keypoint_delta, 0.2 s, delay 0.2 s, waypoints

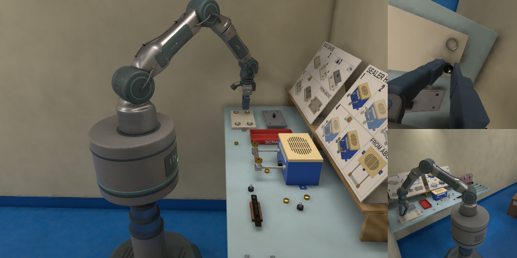R 251 589 1496, 1 97 25, 7 -25 97, 18. Base. Camera 644, -2 43 90, 100 5 0

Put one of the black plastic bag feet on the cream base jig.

R500502500501498505500500495 B500499500
